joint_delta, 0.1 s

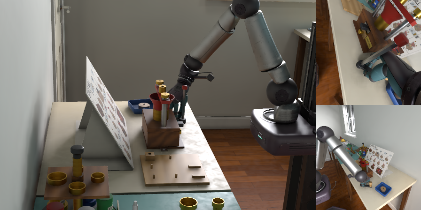R joints 19 28 -24 114 63 59 -131, 426 -139 14, 2 2 -100, 68 73 3, 13, tips 16 34 123, 24 62 125, 7 62 124, -10 42 56, -22 42 51. Torso joints 558. Base. Camera 776 1777 801, -13 -93 -35, -99 12 4

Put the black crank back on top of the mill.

R497486496498487508517487t502517493i499491497m500493497r500501500l500500500 B500500500
